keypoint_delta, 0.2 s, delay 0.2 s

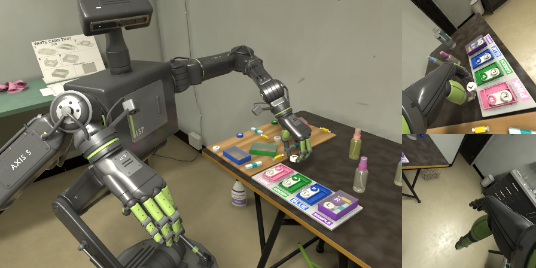R -120 371 429, 0 100 0, 85 0 -53, 96, tips 15 -12 123, 21 106 124, 4 106 125, -13 107 122, -28 104 102. L 261 544 894, 0 100 1, -67 -1 74, 21, tips 15 -30 124, 24 -66 125, 6 -66 125, -10 -42 56, -22 -42 51. Base. Camera 620, -4 44 90, 100 8 0

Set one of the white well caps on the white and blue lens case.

R501501498 L500514390505500480497500518t501489497i499506499m500505498r500500501l500500500 B500500500
